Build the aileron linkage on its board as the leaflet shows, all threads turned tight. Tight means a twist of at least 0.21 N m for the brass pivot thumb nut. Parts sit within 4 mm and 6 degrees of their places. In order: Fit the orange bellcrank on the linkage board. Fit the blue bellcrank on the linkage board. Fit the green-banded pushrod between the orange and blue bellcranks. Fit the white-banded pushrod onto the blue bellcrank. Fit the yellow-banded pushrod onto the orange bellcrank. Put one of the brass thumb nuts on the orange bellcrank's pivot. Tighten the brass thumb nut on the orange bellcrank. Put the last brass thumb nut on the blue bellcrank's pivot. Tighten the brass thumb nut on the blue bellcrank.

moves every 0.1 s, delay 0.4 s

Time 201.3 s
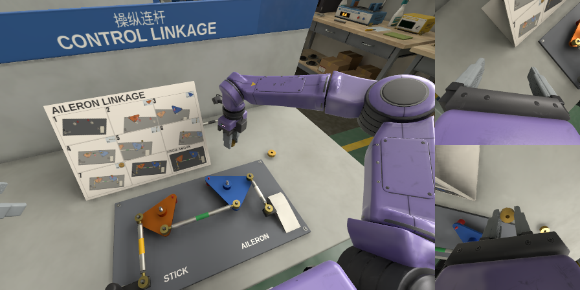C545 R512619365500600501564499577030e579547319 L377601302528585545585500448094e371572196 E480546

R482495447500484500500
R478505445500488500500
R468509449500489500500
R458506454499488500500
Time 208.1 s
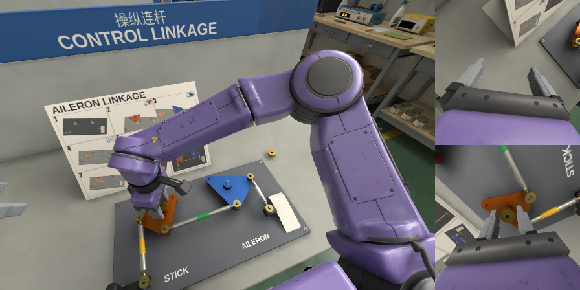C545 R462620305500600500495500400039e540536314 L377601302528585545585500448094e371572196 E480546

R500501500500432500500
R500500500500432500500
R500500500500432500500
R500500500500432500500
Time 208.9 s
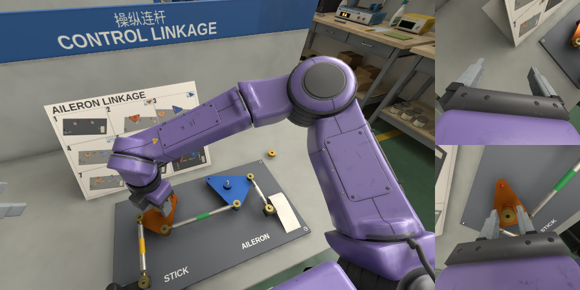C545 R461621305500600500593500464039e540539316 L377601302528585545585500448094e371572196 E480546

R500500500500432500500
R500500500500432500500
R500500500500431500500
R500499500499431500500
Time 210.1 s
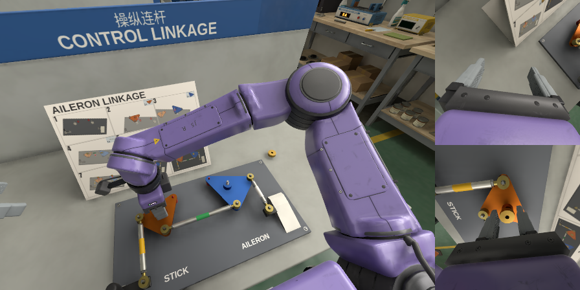C545 R461621305501600500449500586039e540542318 L377601302528585545585500448094e371572196 E480546

R500500500499432500500
R500500500500432500500
R501500500500432500500
R501500500500432500500
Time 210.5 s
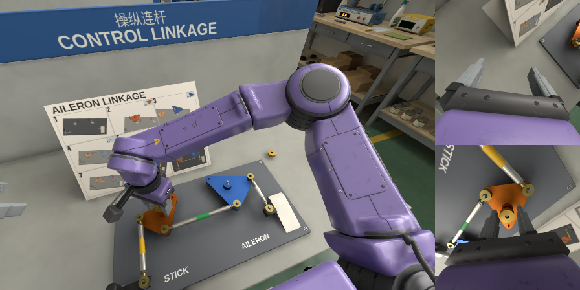C545 R461621305501600500402501521039e541542319 L377601302528585545585500448094e371572196 E480546

R500500500500446500500
R500499500500468500500
R500499500500487500500
R500500500500497500461
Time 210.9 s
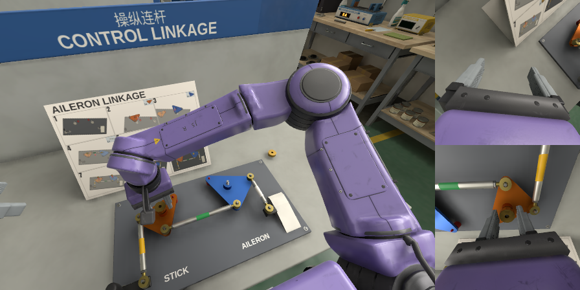C545 R461621305501600500418500443039e541542318 L377601302528585545585500448094e371572196 E480546

hold
hold
hold
hold
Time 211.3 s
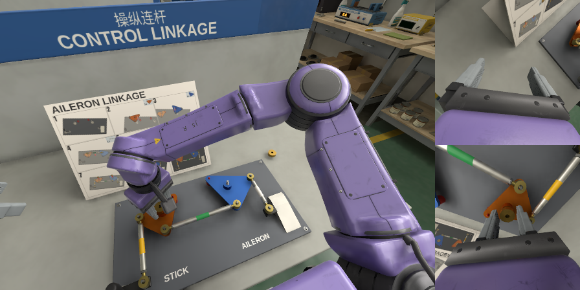C545 R461621305500600500445500416038e541543319 L377601302528585545585500448094e371572196 E480546

R500500500500514500500
R500500500500536500500
R500500500500556500500
R500500500500565500500
R500500499500568500500e499497498
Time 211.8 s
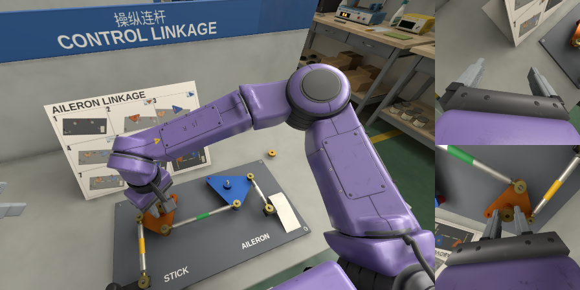C545 R461621305500600500445500417030e541543319 L377601302528585545585500448094e371572196 E480546

R500500499500568500500
R500500499500569500500
R499500499501569500500
R499500499501569500500
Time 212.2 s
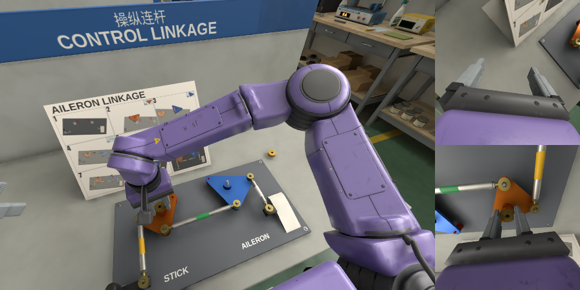C545 R461621305501600500406500466030e541543319 L377601302528585545585500448094e371572196 E480546

R499500499500568500500
R499500499500568500500
R499500500500568500500
R498500500500569500500e498496498
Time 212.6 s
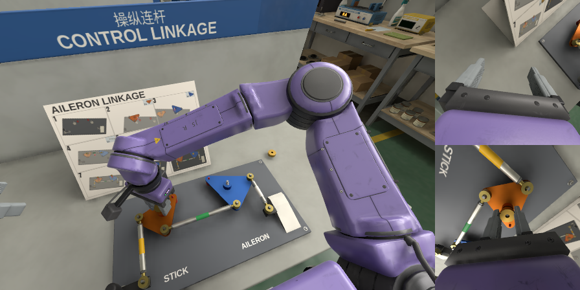C545 R461621305500600500411500546030e541542318 L377601302528585545585500448094e371572196 E480546

R498500500501569500500
R498500500501569500500
R498500500501568500500
R498500500501568500500
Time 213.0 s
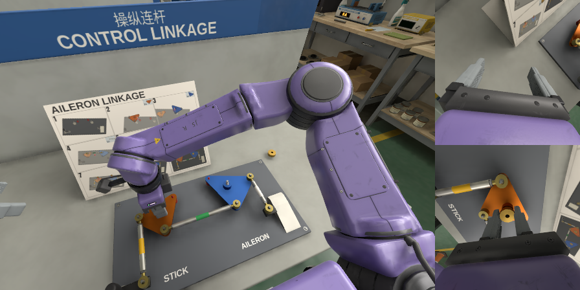C545 R461621305500600500473500596030e541542318 L377601302528585545585500448094e371572196 E480546

R498500501501568500500
R498500501501569500500
R499501501501569500500
R499501501501569500500e498495496
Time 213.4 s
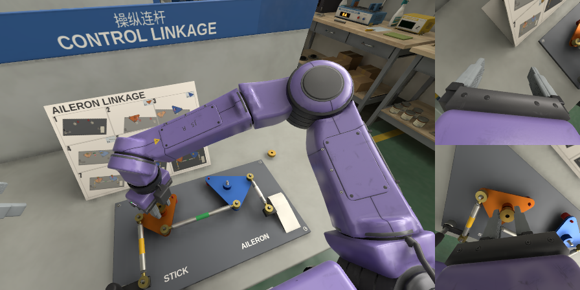C545 R461621305500600500552500585030e540541318 L377601302528585545585500448094e371572196 E480546

R499501501501569499500
R499501501500569499500
R499501501500568499500
R500501501500568500500
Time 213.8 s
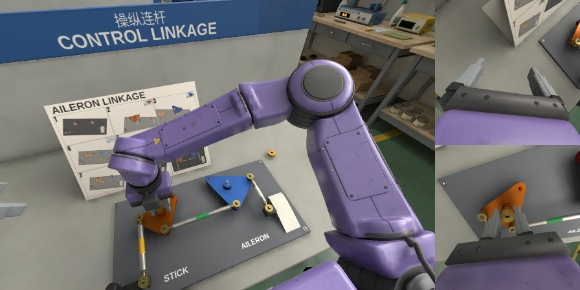C545 R461621305500600500598500520030e540541318 L377601302528585545585500448094e371572196 E480546

R500501501500568500500
R500501501500569499500
R500501501500569499500e497494495
R500501501500555500500
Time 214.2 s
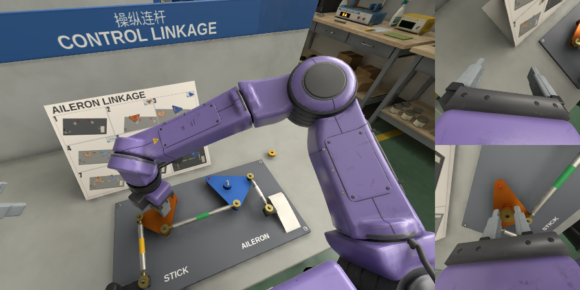C545 R461621305500600500581500441030e540539316 L377601302528585545585500448094e371572196 E480546

R500500500500532500500
hold
hold
hold
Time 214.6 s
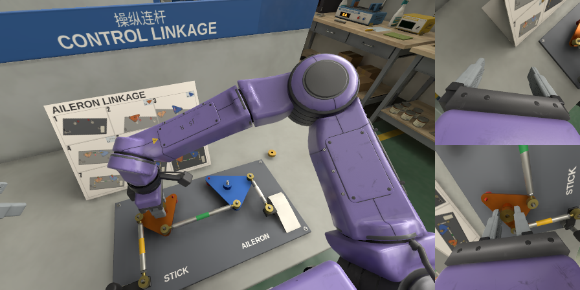C545 R461621305500600500513500401030e540538316 L377601302528585545585500448094e371572196 E480546

R500500500500500500510
R500500500500500500509
hold
R500500500500486500500
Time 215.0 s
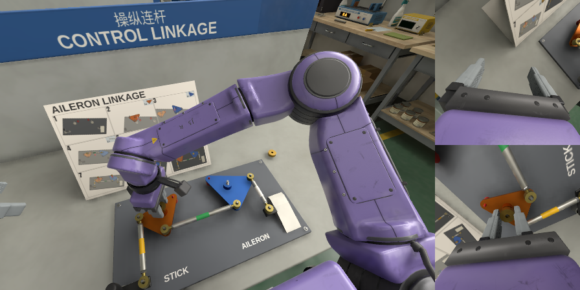C545 R461621305500600500494500400030e539536315 L377601302528585545585500448094e371572196 E480546

R500500500500464500500
R500500500500444500500
R501500500500435500500
R501500500500432500500
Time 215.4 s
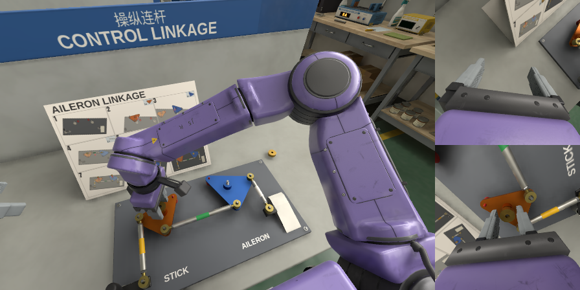C545 R461621305500600500495500400039e539537315 L377601302528585545585500448094e371572196 E480546

R501500500500432500500
R500500500500432500500
R500500500500432500500
R500500500500431500500
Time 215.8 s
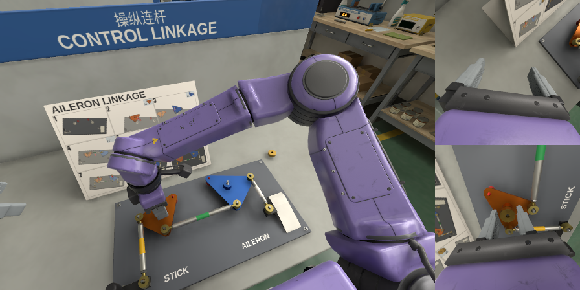C545 R461621305500600500555500417039e540538316 L377601302528585545585500448094e371572196 E480546

R500500500500431500500
R500500500500431500500e499500500
R500500500500432500500
R500500500500432500500
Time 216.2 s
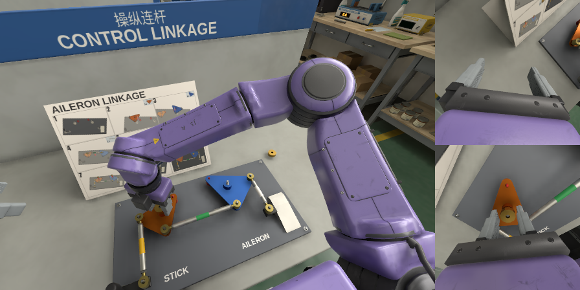C545 R461621305500600500599500484039e540540317 L377601302528585545585500448094e371572196 E480546

R500500500500432500500
R500500501500432500500
R500500500500431500500
R500500500499431500500
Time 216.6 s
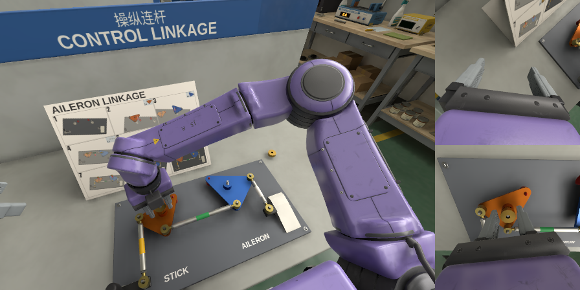C545 R461621305500600500579500561039e540540317 L377601302528585545585500448094e371572196 E480546

R500500500499431500500
R500500500500432500500
R501500500500432500500
R501500500500432500500
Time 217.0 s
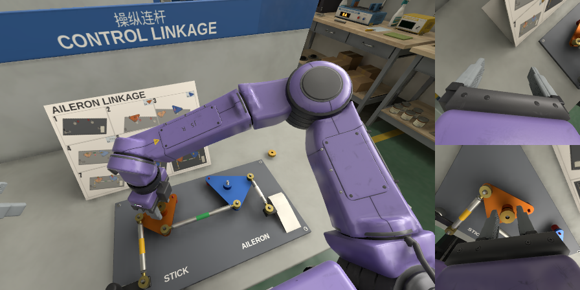C545 R461621305500600500509500600039e540541318 L377601302528585545585500448094e371572196 E480546

R501500500500432500500e501499500
R500500500500431500500
R500500500500431500500
R500500500499431500500
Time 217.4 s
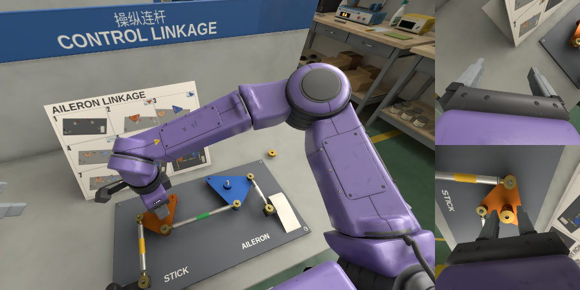C545 R461621305500600500433500574039e541542318 L377601302528585545585500448094e371572196 E480546

R500500500499432500500
R500500500500432500500
R500500500500432500500
R500500500500446500500
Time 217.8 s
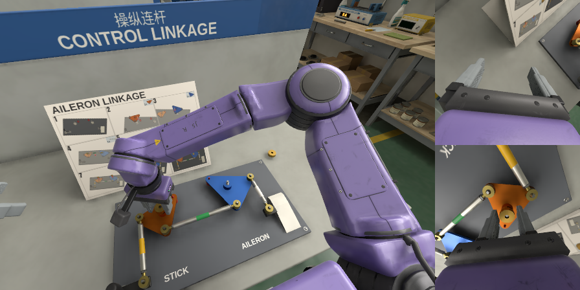C545 R461621305500600500400500501039e541542318 L377601302528585545585500448094e371572196 E480546

R500499500500468500500
R500499500500487500500
R500500500500497500461
hold
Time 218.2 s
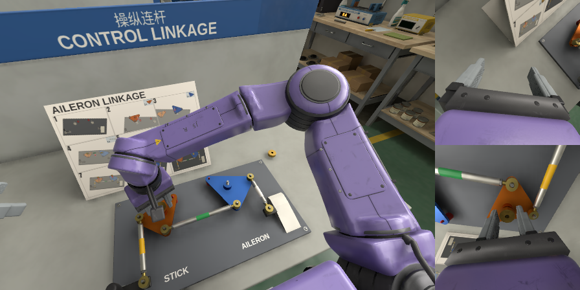C545 R461621305500600500430500428039e541543319 L377601302528585545585500448094e371572196 E480546

hold
hold
hold
R500500499500514500500
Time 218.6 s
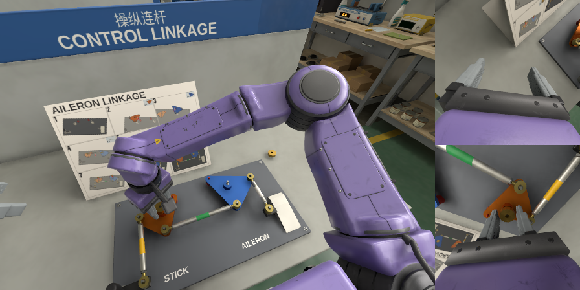C545 R461621305500600500445500416030e541543319 L377601302528585545585500448094e371572196 E480546

R500500500500536500500
R500500499500556500500e499496498
R500500499500565500500
R500500499500568500500
R500500499500568500500
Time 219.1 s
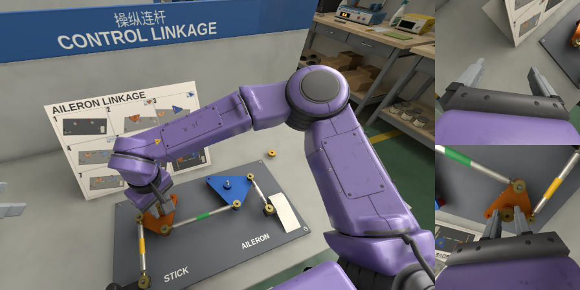C545 R461621305500600500438500422030e541543319 L377601302528585545585500448094e371572196 E480546

R500500499500569500500
R499500499500569499500
R499500499500569499500
R499500499500568499500
